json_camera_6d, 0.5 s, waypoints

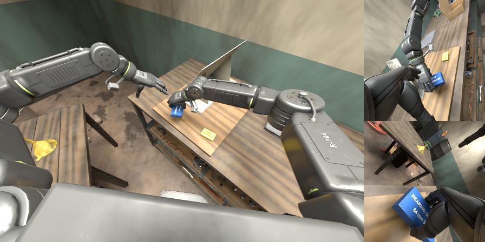R -23 -75 646, 5 31 95, -99 -12 9, 51, tips 14 5 104, 18 68 105, 3 68 105, -10 68 102, -24 64 92. L -128 -108 511, 0 48 88, -98 17 -9, 81, tips 7 18 100, 19 -106 96, 3 -101 103, -12 -102 97, -26 -94 81. Base. Head 7 55. Camera 1385, 0 -58 -82
{"right": {"position": [-0.023, -0.075, 0.646], "rotation": [-0.143, 0.944, -0.297, -0.988, -0.122, 0.090], "gripper": 0.051, "thumb": [0.014, 0.005, 0.104], "index": [0.018, 0.068, 0.105], "middle": [0.003, 0.068, 0.105], "ring": [-0.010, 0.068, 0.102], "little": [-0.024, 0.064, 0.092]}, "left": {"position": [-0.128, -0.108, 0.511], "rotation": [0.191, 0.864, -0.466, -0.982, 0.166, -0.095], "gripper": 0.081, "thumb": [0.007, 0.018, 0.100], "index": [0.019, -0.106, 0.096], "middle": [0.003, -0.101, 0.103], "ring": [-0.012, -0.102, 0.097], "little": [-0.026, -0.094, 0.081]}, "base": [0.000, 0.000, 0.000], "head": [0.122, 0.953]}

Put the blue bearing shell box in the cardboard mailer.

{"right": {"position": [-0.024, -0.098, 0.601], "rotation": [-0.132, 0.943, -0.305, -0.990, -0.112, 0.084], "gripper": 0.036, "thumb": [0.013, 0.030, 0.101], "index": [0.018, 0.055, 0.103], "middle": [0.003, 0.061, 0.104], "ring": [-0.010, 0.065, 0.102], "little": [-0.023, 0.064, 0.092]}, "left": {"position": [-0.127, -0.108, 0.511], "rotation": [0.203, 0.864, -0.461, -0.979, 0.177, -0.100], "gripper": 0.080, "thumb": [0.007, 0.018, 0.100], "index": [0.019, -0.106, 0.095], "middle": [0.003, -0.101, 0.103], "ring": [-0.012, -0.102, 0.097], "little": [-0.027, -0.094, 0.082]}, "base": [0.000, 0.000, 0.000], "head": [0.123, 0.953]}
